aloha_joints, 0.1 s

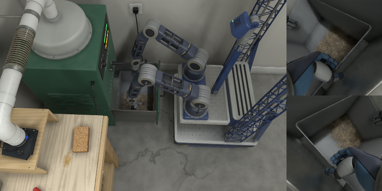R joints 23 59 14 108 -36 17 -70, 615 -242 157, 0 -57 -82, 0 82 -57, 24, tips 12 21 105, 18 58 105, 4 58 105, -10 58 102. L joints -8 58 0 109 11 12 -92, 617 95 156, 1 57 -82, 0 82 57, 24, tips 12 -21 105, 17 -58 106, 3 -58 105, -10 -59 102. Torso joints 85. Camera 510 766 1818, 3 -43 -90, -100 -4 -1
[-0.145, 1.013, -0.004, 1.906, 0.184, 0.217, -1.614, 0.30, 0.012, -0.021, 0.105, 0.017, -0.058, 0.106, 0.003, -0.058, 0.105, -0.010, -0.059, 0.102, 0.394, 1.034, 0.242, 1.893, -0.635, 0.289, -1.220, 0.30, 0.012, 0.021, 0.105, 0.018, 0.058, 0.105, 0.004, 0.058, 0.105, -0.010, 0.058, 0.102, 0.085]

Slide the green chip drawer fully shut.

[-0.150, 0.976, -0.008, 1.922, 0.182, 0.237, -1.608, 0.30, 0.013, -0.021, 0.105, 0.017, -0.058, 0.106, 0.003, -0.058, 0.105, -0.010, -0.059, 0.102, 0.405, 1.008, 0.256, 1.905, -0.630, 0.307, -1.225, 0.30, 0.013, 0.021, 0.104, 0.018, 0.058, 0.105, 0.004, 0.059, 0.105, -0.010, 0.057, 0.102, 0.086]
